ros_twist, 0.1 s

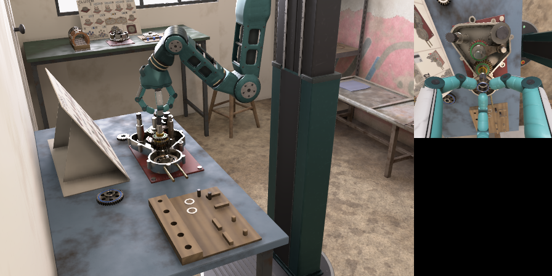R 370 -66 959, 0 0 -100, -76 65 0, 25, tips 0 -21 137, 19 11 136, -17 10 137. Base. Camera 714 1111 1451, -36 -83 -43, -91 41 -3

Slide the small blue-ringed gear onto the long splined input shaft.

twist: {linear: {x: -0.002, y: 0.001, z: -0.072}, angular: {x: 0.00, y: 0.00, z: 0.00}}
gripper: {position: 0.010}
thumb: {thumb_x: 0.000, thumb_y: 0.000, thumb_z: 0.000}
index: {index_x: 0.000, index_y: 0.000, index_z: 0.000}
middle: {middle_x: 0.000, middle_y: 0.000, middle_z: 0.000}
cmd_vel: {linear: {x: 0.000, y: 0.000}, angular: {z: 0.00}}
